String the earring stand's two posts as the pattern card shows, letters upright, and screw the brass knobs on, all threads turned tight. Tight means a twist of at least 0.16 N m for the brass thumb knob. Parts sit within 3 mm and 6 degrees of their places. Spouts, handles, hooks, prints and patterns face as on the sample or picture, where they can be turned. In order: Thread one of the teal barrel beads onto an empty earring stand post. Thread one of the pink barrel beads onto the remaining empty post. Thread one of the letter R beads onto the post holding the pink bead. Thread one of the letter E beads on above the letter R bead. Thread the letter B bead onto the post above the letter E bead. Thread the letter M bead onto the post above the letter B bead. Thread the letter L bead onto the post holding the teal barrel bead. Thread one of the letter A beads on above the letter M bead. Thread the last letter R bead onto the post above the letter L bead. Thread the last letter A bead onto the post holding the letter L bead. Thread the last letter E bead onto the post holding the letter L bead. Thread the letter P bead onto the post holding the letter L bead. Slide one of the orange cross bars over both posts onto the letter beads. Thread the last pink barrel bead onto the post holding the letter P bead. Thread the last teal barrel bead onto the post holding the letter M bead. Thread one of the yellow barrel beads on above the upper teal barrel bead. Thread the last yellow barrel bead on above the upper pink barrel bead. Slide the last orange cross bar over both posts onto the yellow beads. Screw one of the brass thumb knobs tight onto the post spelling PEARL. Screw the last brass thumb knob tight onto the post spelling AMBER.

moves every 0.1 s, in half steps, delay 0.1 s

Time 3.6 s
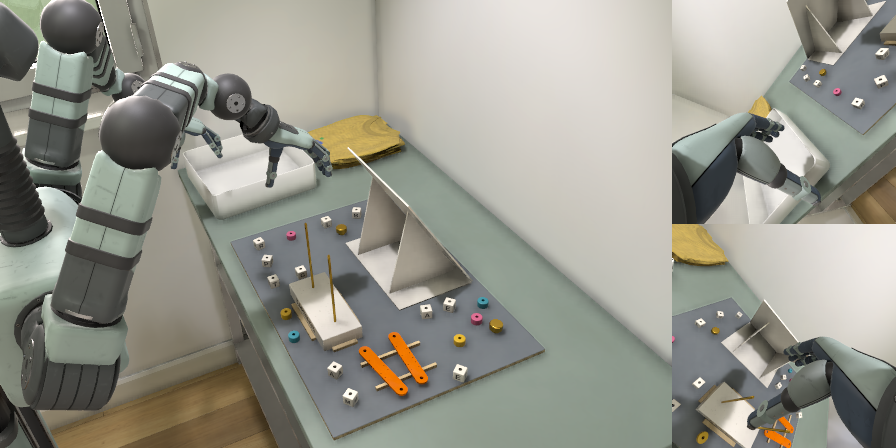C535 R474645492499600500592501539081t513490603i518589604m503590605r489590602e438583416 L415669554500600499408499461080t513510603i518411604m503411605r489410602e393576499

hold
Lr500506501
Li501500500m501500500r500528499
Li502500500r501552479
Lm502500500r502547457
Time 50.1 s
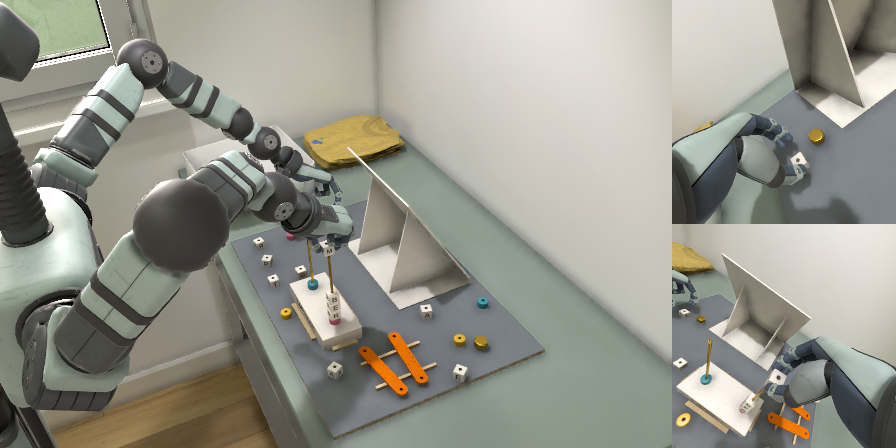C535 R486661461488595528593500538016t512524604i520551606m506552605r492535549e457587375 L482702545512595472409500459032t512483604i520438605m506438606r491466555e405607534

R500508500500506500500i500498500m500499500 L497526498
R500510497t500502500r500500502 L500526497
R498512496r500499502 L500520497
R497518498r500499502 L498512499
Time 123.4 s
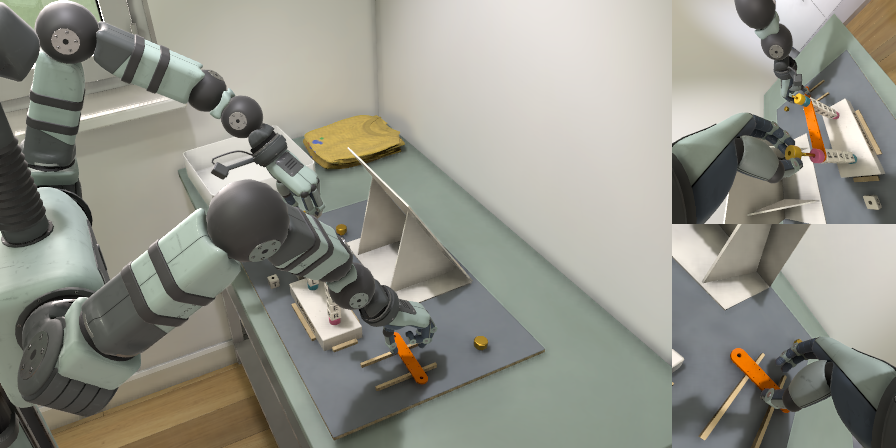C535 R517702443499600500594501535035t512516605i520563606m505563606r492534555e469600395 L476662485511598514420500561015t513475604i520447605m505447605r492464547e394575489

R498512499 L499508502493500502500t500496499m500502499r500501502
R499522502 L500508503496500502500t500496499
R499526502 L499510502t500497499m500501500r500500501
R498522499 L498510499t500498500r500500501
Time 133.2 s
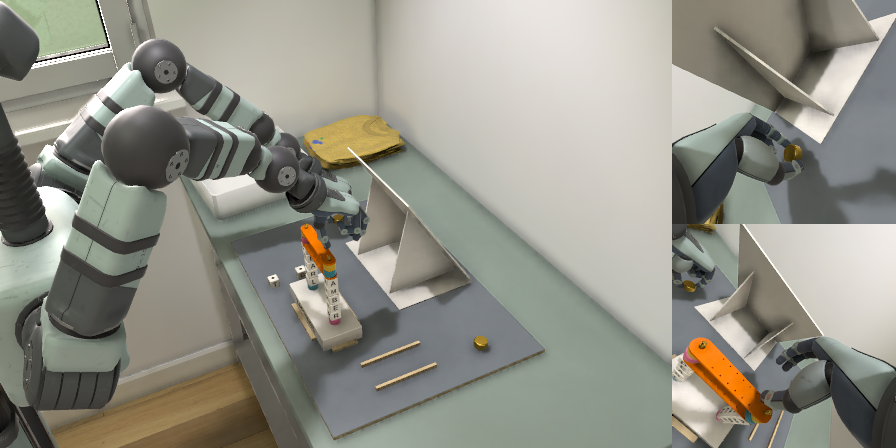C535 R494664469501600501590499544039t512514605i520565605m505565605r492534554e443580402 L489698533500600500402500482010t513477604i513445605m505463560r492466553e418600514

R593534470500486500500 L484432441500496500500i502512496r500500498
R588542473500486500500 L482436437500496500500t501487496i502513496m500500497r500500498
R586546475500486500500 L481438436500494500500
R586550479500486500500 L479438434500492500500m500500498r500500498
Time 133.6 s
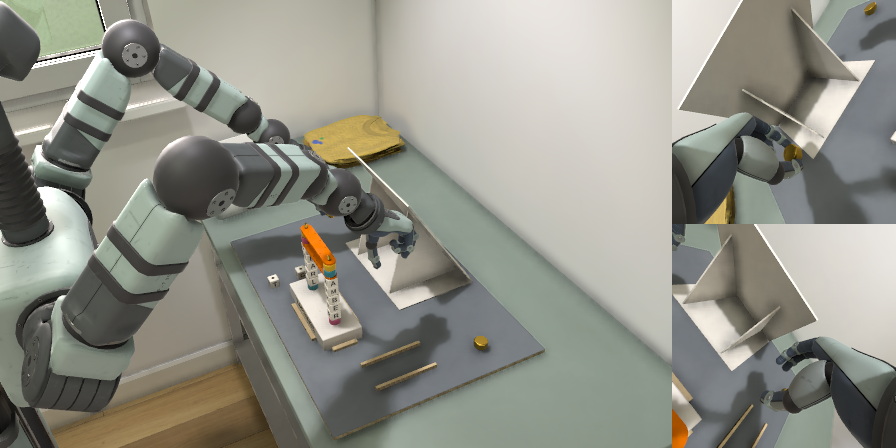C535 R514672463500600501584500554039t512513605i520565605m505565605r492534555e456588398 L486684520500600500402500480010t513476604i513445605m505463556r492466550e411588504

R584554481500488500500 L479440434499492502500m500500498
R583554482500490500500 L479442432499492502500
R584554485501490498500 L479444432500490500500m500499498r500499498
R584556488501492498500 L479446432500488500500
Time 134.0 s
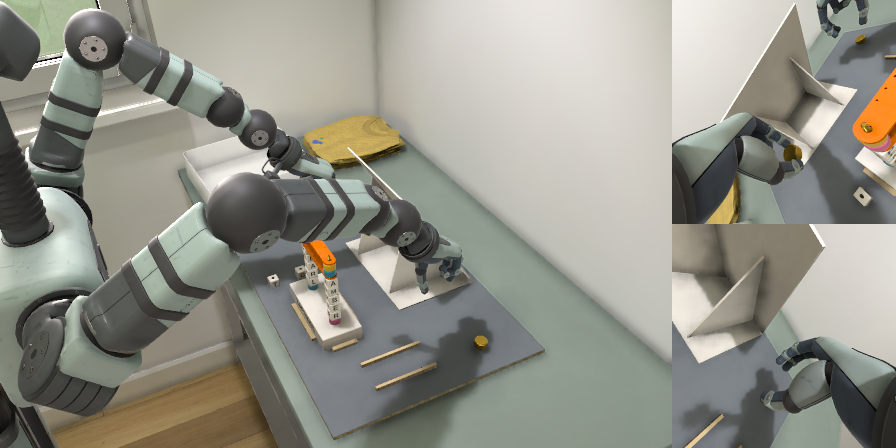C535 R533684459499600500579501561039t512513605i520565605m505565605r492534555e468600398 L482671505500600500404500473010t513477604i513445605m505463554r492466549e403579491

R583556490 L477450430500488500500e462482451
R578552493498496499500 L479460434500488500500e468486473
R568546496 L480472443500490500500r500499499e478492489
R551536498 L484486458499492502500e492496497
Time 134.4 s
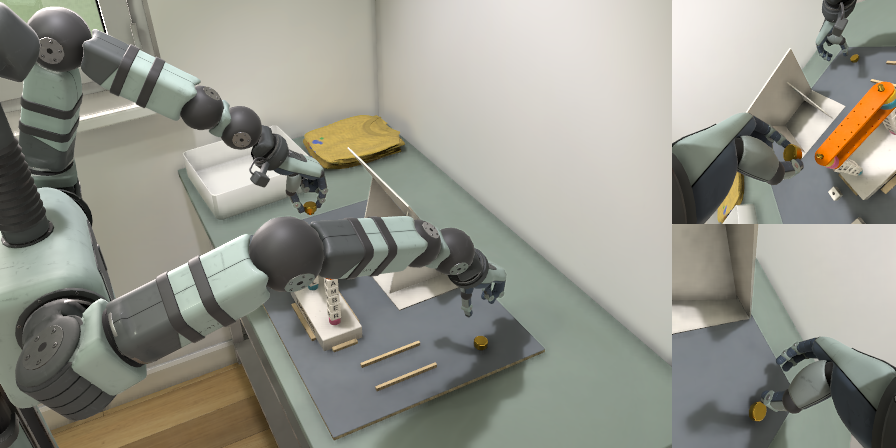C535 R551697457499600500577501564039t512513605i520565605m505565605r492534555e477619403 L478662490500600501407500464010t513477604i513445605m505462553r492465547e394575481

R531524498 L490500473499494502500e503502500
R516510499 L495504486e508504503
L496502495e508502503
Le506500502
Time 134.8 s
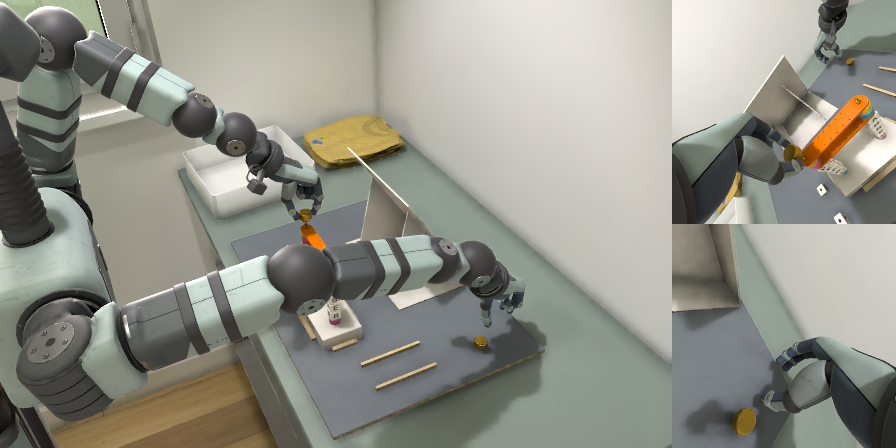C535 R558702457499600500577501564039t512513605i520565605m505565605r492534555e479633407 L476662485499600500408499461010t513477604i513445605m505462553r492464546e393574480

hold
hold
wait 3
R494496501 L496498502
hold
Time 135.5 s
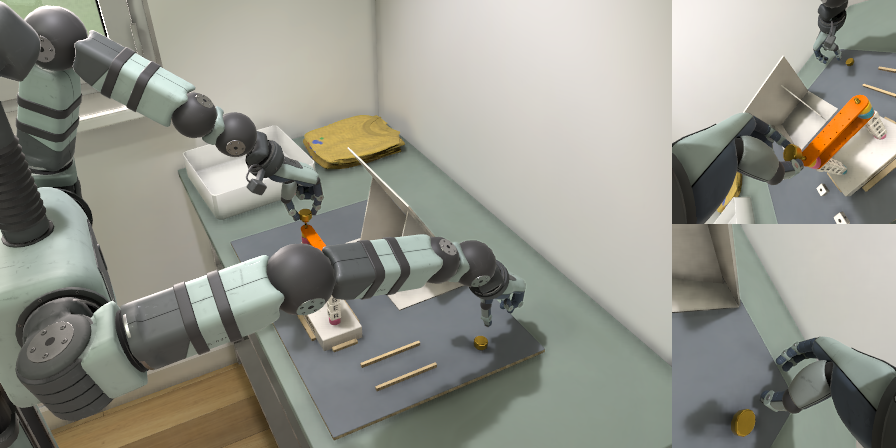C535 R558702457499600500577501564039t512513605i520565605m505565605r492534555e479633407 L476662485499600500408499461010t513477604i513445605m505462553r492464546e393574480

R494498501
hold
hold
L497502500e507504508
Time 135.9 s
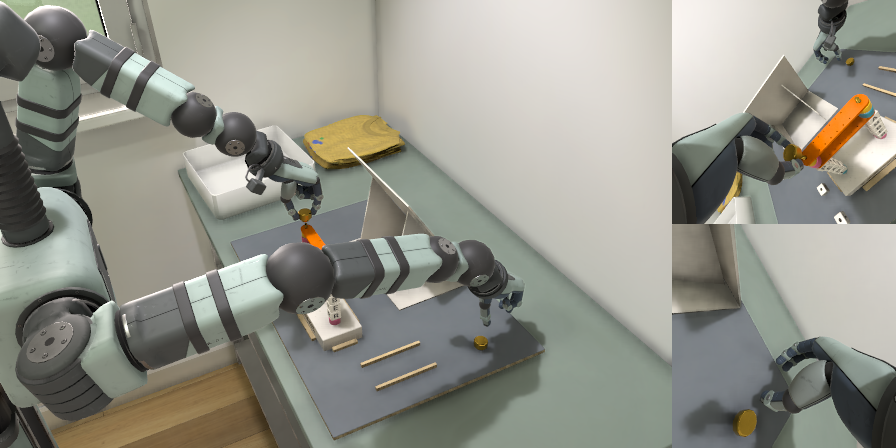C535 R558701458499600500577501564039t512513605i520565605m505565605r492534555e479632407 L476662485499600500408499461010t513477604i513445605m505462553r492464546e393574480

L497504500e509504514
L497506500e512504517
L497508500e514504515
L497508498e513506510
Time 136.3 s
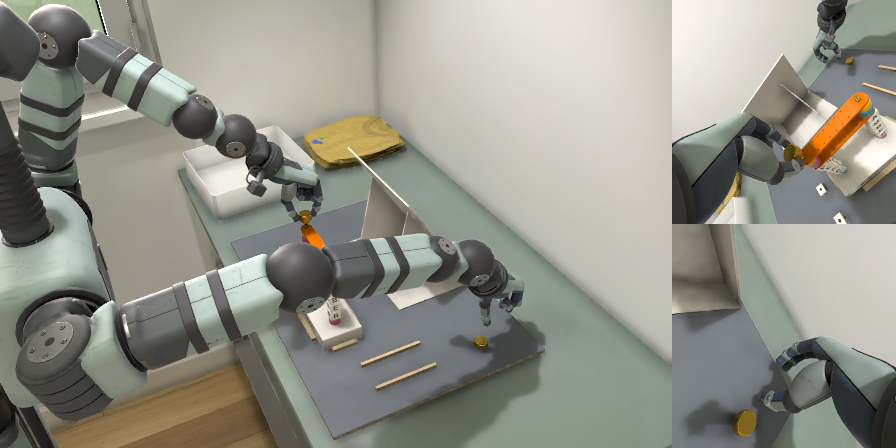C535 R558701458499600500577501564039t512513605i520565605m505565605r492534555e479632407 L476663486499600500408499461010t513477604i513445605m505462553r492464546e393574482

L498508499
L497508500
L497506500
hold
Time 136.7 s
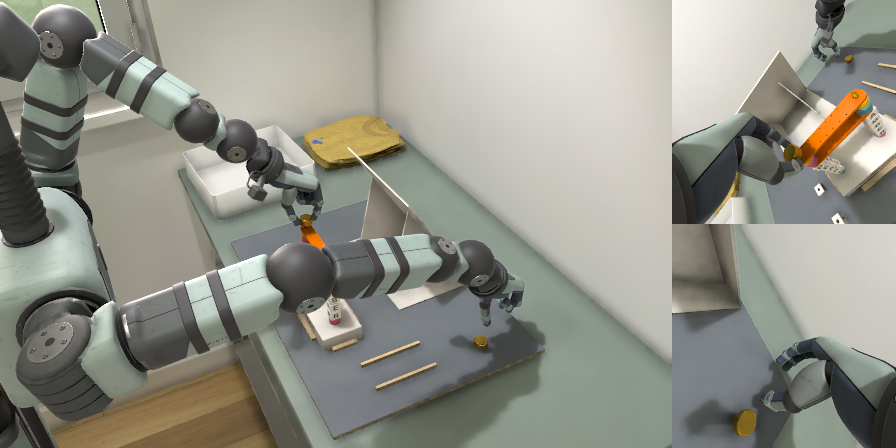C535 R558701458499600500577501564039t512513605i520565605m505565605r492534555e479632407 L476665486499600500408499461010t513477604i513445605m505462553r492464546e395575484

hold
L497498500
hold
L497498500500504500500
L497498500500524500500
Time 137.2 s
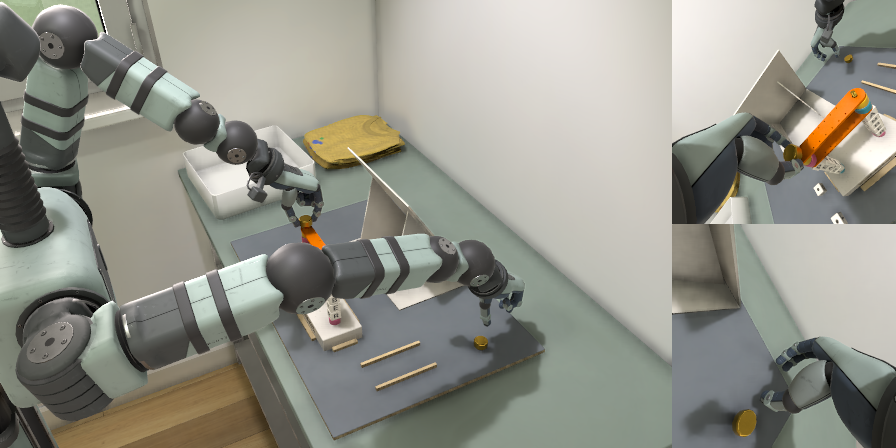C535 R558701458499600500577501564039t512513605i520565605m505565605r492534555e479632407 L476665485499600500408499462010t513477604i513445605m505462553r492464546e395575484

L497498500500548500500
L497498500500574500500
L497498500498594499500
L497498500498602499500
